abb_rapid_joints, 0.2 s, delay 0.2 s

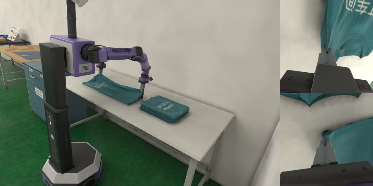R joints 98 37 48 72 -45 -76 -44, 559 -292 84, -13 0 -99, -99 -3 13, 4. L joints 69 48 97 75 -66 -101 -30, 546 314 83, -13 0 -99, -99 -2 13, 3. Torso joints 829. Base. Camera -669 -1258 696, 72 58 -38, 65 -75 9
T_ROB_R: MoveAbsJ [98.3,36.5,48.2,72.5,-45.1,-75.9,-44.2], vmax, fine, tool0;
T_ROB_R: g_MoveTo 3.6;
T_ROB_L: MoveAbsJ [68.6,48.0,96.6,75.5,-66.3,-101.4,-30.2], vmax, fine, tool0;
T_ROB_L: g_MoveTo 3.2;
Set_torso [828.7];
Set_base [0.0,0.0,0.0];

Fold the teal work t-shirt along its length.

T_ROB_R: MoveAbsJ [90.9,30.6,51.5,59.3,-42.7,-77.9,-48.8], vmax, fine, tool0;
T_ROB_R: g_MoveTo 0.8;
T_ROB_L: MoveAbsJ [67.6,41.0,96.6,63.4,-67.9,-99.0,-36.4], vmax, fine, tool0;
T_ROB_L: g_MoveTo 0.8;
